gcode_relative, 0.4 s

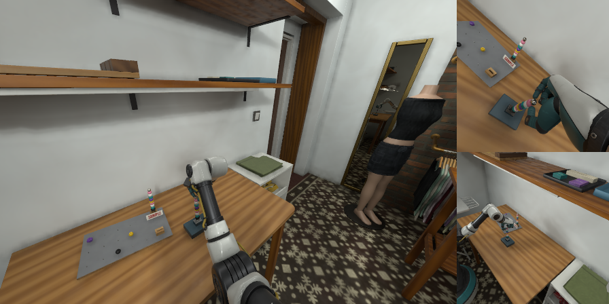R 647 -198 162, 0 -1 -100, 95 31 -1, 10, tips 17 29 106, 18 64 108, 7 44 74, -10 40 66, -22 39 59. Base. Camera 106 -48 628, 80 -44 -40, -47 -88 3

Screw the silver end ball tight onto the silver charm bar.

G91 G1 X-0.3 Y1.3 Z0.2 A0.1 B-0.2 C0.5 S9.6
